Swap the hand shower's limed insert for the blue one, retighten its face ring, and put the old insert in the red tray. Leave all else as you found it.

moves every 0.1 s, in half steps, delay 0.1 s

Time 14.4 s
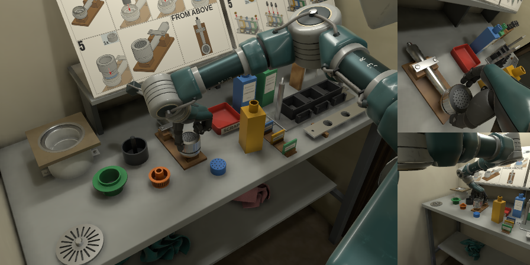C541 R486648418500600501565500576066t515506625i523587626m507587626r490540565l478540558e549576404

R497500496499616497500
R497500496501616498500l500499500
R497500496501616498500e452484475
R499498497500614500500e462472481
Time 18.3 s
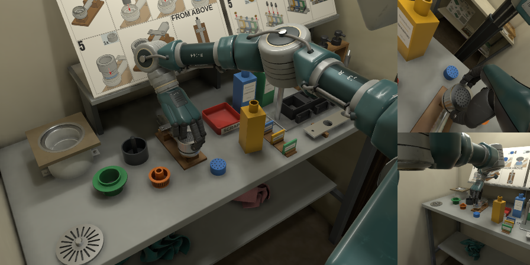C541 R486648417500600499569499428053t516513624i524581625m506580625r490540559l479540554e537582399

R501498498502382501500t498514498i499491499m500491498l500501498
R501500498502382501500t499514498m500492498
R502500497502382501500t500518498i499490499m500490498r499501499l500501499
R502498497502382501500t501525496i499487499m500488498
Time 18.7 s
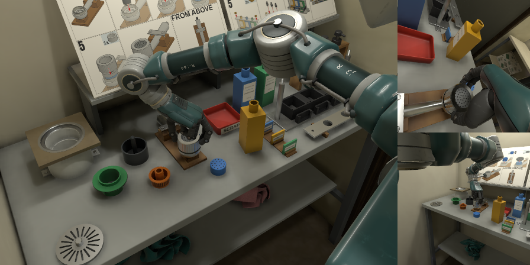C541 R486648417501600500600499501054t515512624i524580625m506580625r490541557l478541551e534576398

R500498496502384501500t501529495i499486498m500486497r500502499
R502498497499384502500t501530494i499485498
R502498497499384502500t501529495i499486498
R502498497499384502500t501527495m500487497e573462520
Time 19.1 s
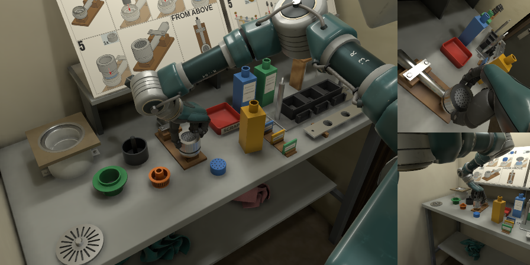C541 R486648418501600501567499574053t515512624i524580625m506579625r490543556l478542551e543568401

R502498497499384502500t501526495i498487498m500488497
R500500496499384502500t500524496i498488499e601498524
R500498496498384503500t500523496m500489497
R501498494498384503500t500522497i499489499m500489498e618524518
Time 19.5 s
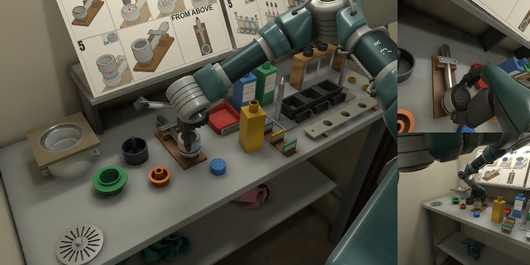C541 R486648418501600501493499600053t516512625i524580626m506580625r490543556l478542551e559563406

R501498494498382503500
R500498496498386503500m500489498e599518503
R502496497498400503500e576520499
R502496497499422502500
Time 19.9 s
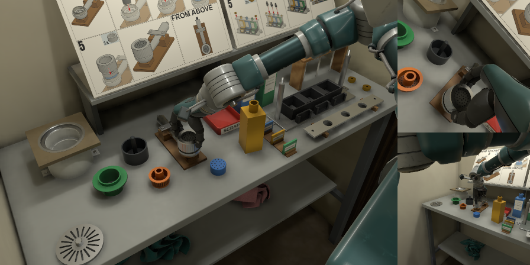C541 R486648418500600501423499564053t515513625i524581626m506580626r490543556l478542551e580566408

R500496496499456502500i498487498m500488497
R500496496497484501500
hold
Rt501523496i499487498m500487497
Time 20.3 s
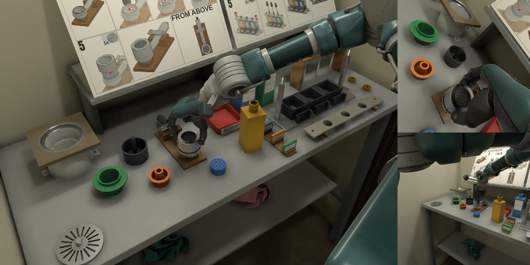C541 R486648417499600501408499540053t515512625i523581625m506580626r490543556l478542551e585567407

hold
R500498496500500500500
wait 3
R502498497498504499500t501515498i499492499m500492498
R502496497497508501500t500502500i500499500m500499500
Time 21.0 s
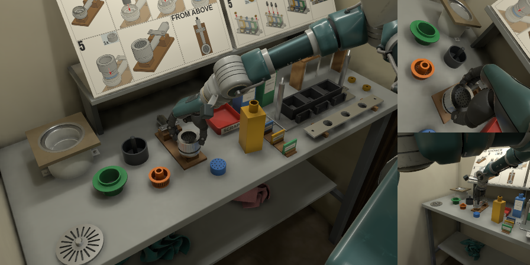C541 R486648417499600501408499539053t515513625i524580625m506580626r490543556l478542551e586567407

R502496497497512501500t500499500i500501500m500501500
R502498497498518499500t500498500i500501500m500501500
R501498498498536499500t501498500i500501500m500501500
R501500498498556499500t501497500i500502500m500501500
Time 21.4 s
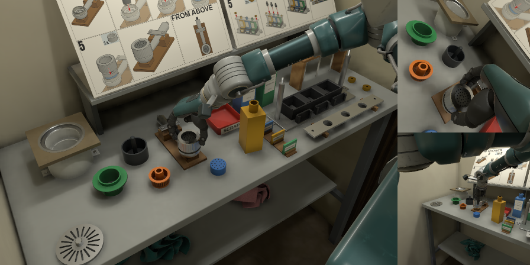C541 R486648417499600500411499546057t514511625i524583625m506583626r490543556l478542551e585568407

R501502498499582497500t500495500i500505500m500504500r500498502l500499502
R501500498501604498500t500496500r500499504l501498503
R497500496501614498500t500498500r500497505l501498506e406502500
R497500496501616498500i500499500r500499506
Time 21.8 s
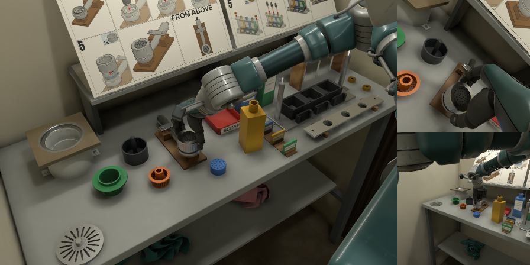C541 R486648417499600500446500584066t514507625i524587625m506587626r490542558l478541553e578570408

R499498497502616497500m500500499l500500503
R501500498500618496500r500501503l500500502
R501500498499618497500r500500502l500500502
R499500497499616497500r500500502
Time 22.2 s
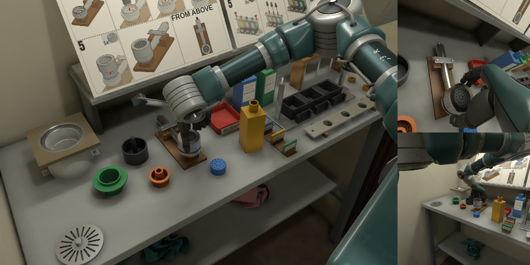C541 R486648418499600501524499597066t515506625i524587625m506587625r490541564l479540558e558571407

R500500496499616497500
R498500495499616497500
R500500496499616497500
R499498497499616497500
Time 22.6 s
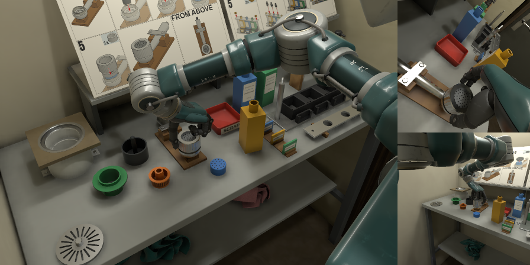C541 R486648417500600501587500549066t515506625i524587625m506587625r490541566l479540559e543578402

R499498497501614498500e449484476
R499498497501614498500e457478478
R497492501503616499500
R503500499500616500500
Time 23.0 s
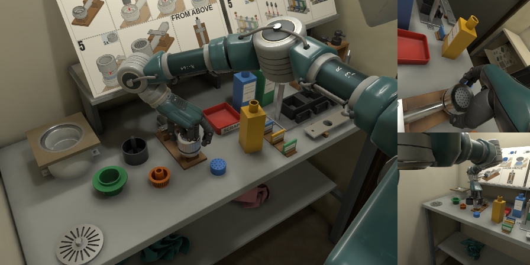C541 R486648417501600501596499471066t515506625i524587625m506587625r490541566l479540559e534578398

R504500500500614500500
R503498499500614500500
R502498497500614500500
R502498497500616500500
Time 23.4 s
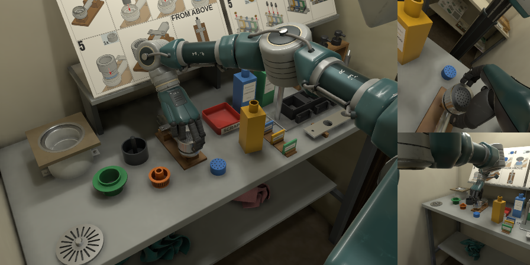C541 R486648417501600499545499411066t515506625i524587625m506587625r490541566l479540559e539582400

R502498497500616500500
R502498497500612500500
R500498496502598501500
R500498496501576503500
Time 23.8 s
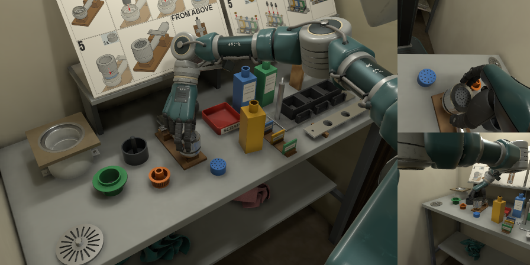C541 R486648418501600499467499406066t515506625i524587625m506587625r490541566l479540559e561582407

R500498496501544503500
hold
hold
hold
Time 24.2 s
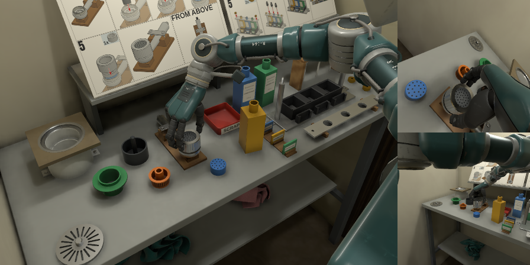C541 R486648417500600499436499423066t515506625i524587625m506587625r490541566l479540559e572581409

hold
Rt500504500i500495500m500495501
Rt500510500
R500498496500496500500i500495500m500495500
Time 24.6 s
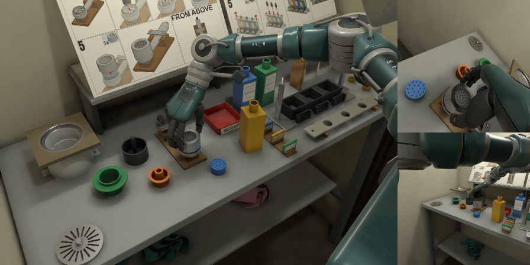C541 R486648417500600499436499423064t515507625i524585625m506586625r490541566l479540559e572581409

R499498497500492500500t500503500i500495500m500495500
R499498497500472500500t501505499i499496500m500496499
R499498497502448501500t501520497i499490499m500491498r500500498l500500498
R499500497502418501500t502533493i498483498m500484496r500500497
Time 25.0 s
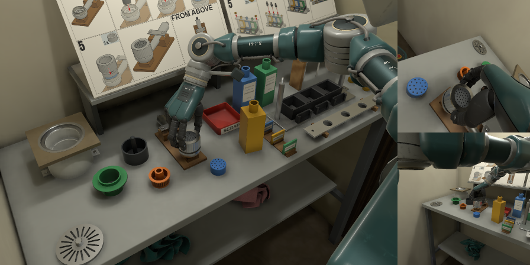C541 R486648417500600499446499416055t515512624i524582626m506581625r490541566l479540559e570582408

R499498497502396501500t502536491i498481497m500483495l501500497
R500498496500384500500t502537490i498479496m500480495r500500497
R500500496501382498500t501535491m500481495r499500497l501501498
R500500496503382499500t501532492i498481497m500483496l500500498
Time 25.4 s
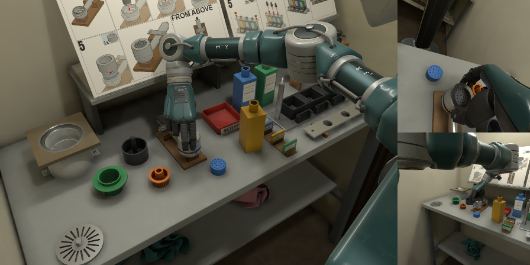C541 R486648417500600499515499401052t516514624i524581625m506581625r491540562l479540556e550584405

R502498497502382501500t500527494i498484498m500486497r500500497l500500498
R502500497502382501500t499522496i499487499m500488498l500500498e443478475
R500500496503382499500t499518497i499489499m500490498r500501497l500501498e462458481
R502500497503382499500t499516498i499491499m500492499l500501498
